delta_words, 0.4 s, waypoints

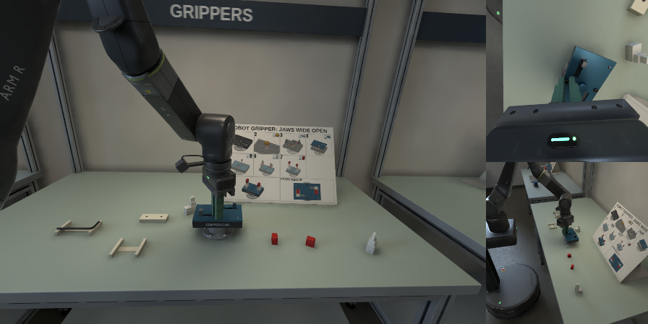R -57 317 513, 0 100 0, -47 0 88, 8. Base. Camera 396, 1 32 95, 100 -4 0

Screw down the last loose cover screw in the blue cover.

R right 2 cw 50 close 8 B500500500
